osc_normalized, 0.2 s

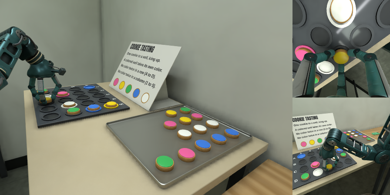R 321 262 34, 0 0 -100, -100 -9 0, 40, tips 0 -28 152, 24 14 152, -25 14 152. Base. Camera 140 -502 296, 67 66 -33, 72 -70 5

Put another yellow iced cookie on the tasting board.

[0.000, 0.000, -0.009, 0.000, 0.000, 0.000, 0.65, 0.000, -0.040, 0.011, 0.047, 0.025, 0.018, -0.050, 0.031, 0.019, 0.000, 0.000, 0.000]
